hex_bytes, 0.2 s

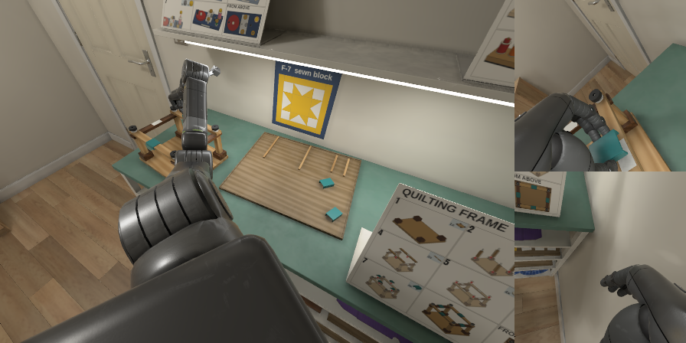R 430 414 -279, -24 97 -8, 92 26 30, 96, tips 15 -12 123, 21 106 124, 4 106 125, -13 107 122, -28 104 102. L -276 436 746, -7 100 6, 77 9 -63, 28, tips 15 -23 125, 24 -66 125, 7 -65 125, -10 -43 56, -22 -41 51. Base. Head 62 46. Camera 618, 0 72 70, 100 0 0

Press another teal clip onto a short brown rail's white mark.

80080080080080080000080080080080080080080080080080080080080080080069A61F84B7FF7F77D2DD0800800800800800800800800800800800800800800800800800800800800
